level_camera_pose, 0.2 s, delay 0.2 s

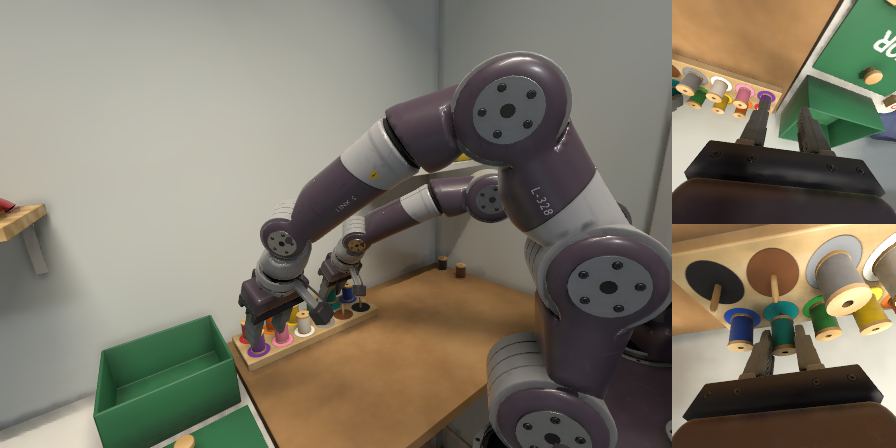R -41 382 757, -33 83 45, -81 0 -59, 31. L -142 304 472, -33 88 33, -72 -1 -70, 41. Base. Camera 1246, -2 25 97, 100 7 0
R490595439467583545419500441031 L465576368467588533428499430041 B500500500

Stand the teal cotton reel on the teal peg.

R490599439467583545420500441029
